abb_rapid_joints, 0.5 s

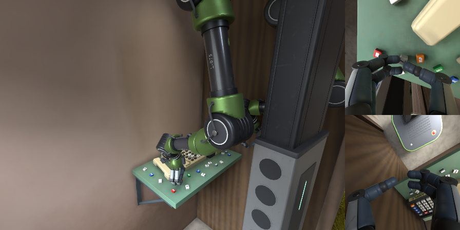R joints -18 -42 119 -31 -103 -51, 153 -255 928, 0 0 -100, 36 93 0, 18, tips 0 -18 130, 12 17 131, -12 17 130. L joints 1 -24 90 42 -62 103, 259 153 816, -17 -3 -98, 47 -88 -5, 2, tips 0 10 129, 12 -13 132, -12 -6 129. Torso joints 826. Base. Camera -318 615 1392, 77 -56 -30, -59 -81 0
T_ROB_R: MoveAbsJ [-18.1,-41.8,119.2,-30.8,-103.4,-51.1], vmax, fine, tool0;
T_ROB_R: g_MoveTo 18.4;
T_ROB_R: Set_thumb [0.0,-18.4,129.8];
T_ROB_R: Set_index [11.5,17.4,130.9];
T_ROB_R: Set_middle [-11.5,16.9,130.3];
T_ROB_L: MoveAbsJ [0.5,-23.6,90.4,42.0,-62.3,102.6], vmax, fine, tool0;
T_ROB_L: g_MoveTo 2.4;
T_ROB_L: Set_thumb [0.0,10.1,129.2];
T_ROB_L: Set_index [11.5,-12.6,132.0];
T_ROB_L: Set_middle [-11.5,-6.2,128.9];
Set_torso [825.9];
Set_base [0.0,0.0,0.0];

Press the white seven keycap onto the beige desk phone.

T_ROB_R: MoveAbsJ [-18.0,-41.7,119.2,-30.8,-103.3,-51.2], vmax, fine, tool0;
T_ROB_R: g_MoveTo 18.3;
T_ROB_R: Set_thumb [0.0,-18.6,129.7];
T_ROB_R: Set_index [11.5,17.2,130.8];
T_ROB_R: Set_middle [-11.5,16.6,130.6];
T_ROB_L: MoveAbsJ [-20.9,-7.4,85.6,36.5,-88.7,88.1], vmax, fine, tool0;
T_ROB_L: g_MoveTo 0.0;
T_ROB_L: Set_thumb [0.0,5.6,126.9];
T_ROB_L: Set_index [11.5,-4.6,128.0];
T_ROB_L: Set_middle [-11.5,-4.2,128.9];
Set_base [0.2,-0.1,0.0];
